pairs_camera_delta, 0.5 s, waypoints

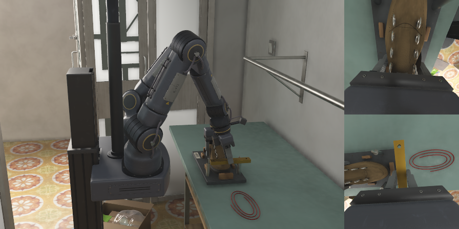R 229 179 1533, 26 91 32, 14 29 -94, 26. L 203 177 1753, 1 96 29, -99 5 -13, 72. Base. Camera 1535, 0 -95 -30

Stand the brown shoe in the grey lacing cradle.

R: position x=+0 y=-1 z=+0 rotation rx=+0.0 ry=+0.0 rz=-0.1 grip=-9 | L: position x=-1 y=+0 z=+0 rotation rx=-0.2 ry=+0.0 rz=-0.2 grip=+28
